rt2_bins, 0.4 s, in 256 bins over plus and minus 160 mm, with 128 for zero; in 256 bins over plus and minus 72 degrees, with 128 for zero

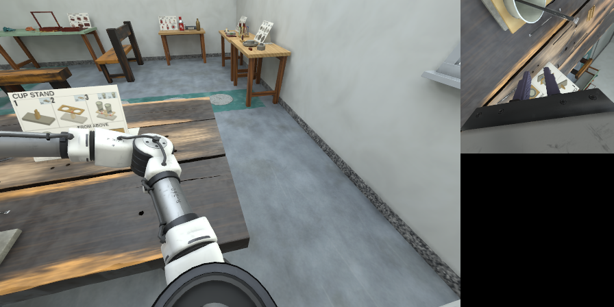R 617 538 256, 45 49 -75, 14 79 60, 27. Base. Camera 251 -18 557, 71 -15 -68, -21 -98 0

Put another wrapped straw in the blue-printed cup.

0 190 70 100 147 161 101 193 128 128 128
